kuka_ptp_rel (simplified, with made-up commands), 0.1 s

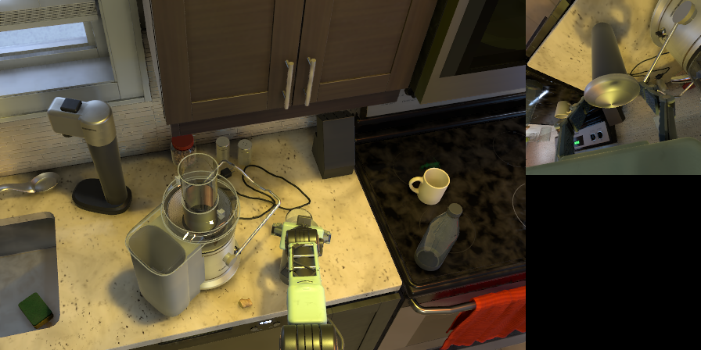R joints -11 12 -28 116 -1 17 11, 575 -176 234, 55 -26 -79, 43 90 0, 102. Torso joints 430. Base. Camera -149 211 1553, 56 -21 -80, -29 -96 5

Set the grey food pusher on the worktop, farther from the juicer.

PTP_REL {A1 4.89, A2 0.39, A3 2.85, A4 -2.68, A5 3.19, A6 1.88, A7 -4.86}
GRIP(94.5)
